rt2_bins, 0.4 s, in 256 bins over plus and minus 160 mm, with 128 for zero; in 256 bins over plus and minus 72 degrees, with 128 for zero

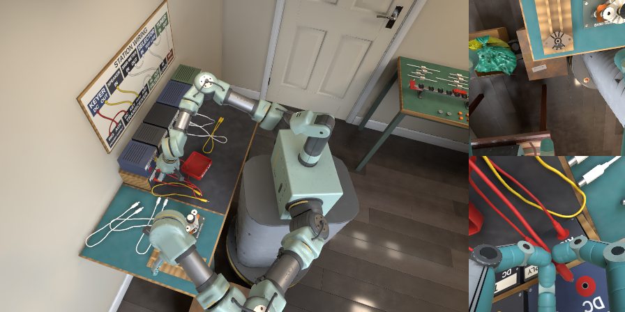R 565 -136 107, 27 -11 -96, 96 14 26, 2, tips 0 -4 133, 12 7 133, -8 5 132. L 458 282 310, 0 0 -100, 0 -100 0, 142, tips 0 82 147, 71 -41 147, -71 -41 147. Base. Camera 352 508 1190, -8 -55 -83, -100 6 5

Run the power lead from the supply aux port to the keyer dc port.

0 133 131 131 128 128 128 255 128 128 128 128 128 128 128 128 128 128 128 128 128 128 128 0 128 128 128 128 128 128 128 128 128 128 128 128
